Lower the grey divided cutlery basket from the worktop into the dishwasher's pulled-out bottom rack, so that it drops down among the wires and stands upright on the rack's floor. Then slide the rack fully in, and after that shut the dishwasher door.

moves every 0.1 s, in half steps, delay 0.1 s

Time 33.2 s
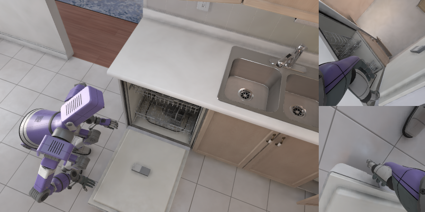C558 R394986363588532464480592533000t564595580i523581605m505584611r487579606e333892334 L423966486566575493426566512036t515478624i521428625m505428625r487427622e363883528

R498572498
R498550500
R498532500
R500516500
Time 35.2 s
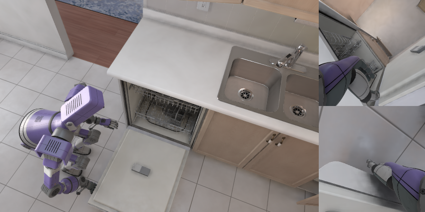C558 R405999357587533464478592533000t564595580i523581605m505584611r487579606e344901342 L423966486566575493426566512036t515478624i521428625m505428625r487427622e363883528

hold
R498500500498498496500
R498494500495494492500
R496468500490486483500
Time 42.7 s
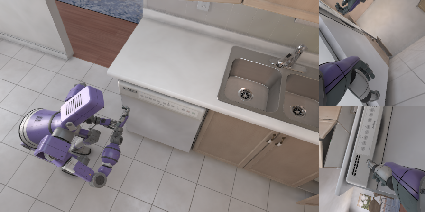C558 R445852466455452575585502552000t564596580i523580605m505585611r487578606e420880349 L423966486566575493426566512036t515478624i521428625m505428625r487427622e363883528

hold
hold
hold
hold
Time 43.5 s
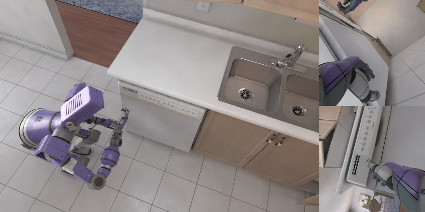C558 R445854464455452575585502552000t564596580i523580605m505585611r487578606e420879347 L423966486566575493426566512036t515478624i521428625m505428625r487427622e363883528

hold
hold
hold
hold
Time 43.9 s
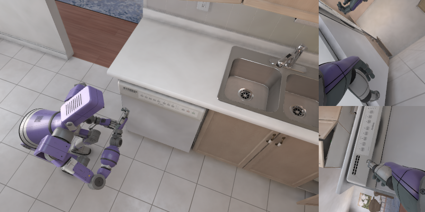C558 R445854464455452575585502552000t564596580i523580605m505585611r487578606e420879347 L423966486566575493426566512036t515478624i521428625m505428625r487427622e363883528

done
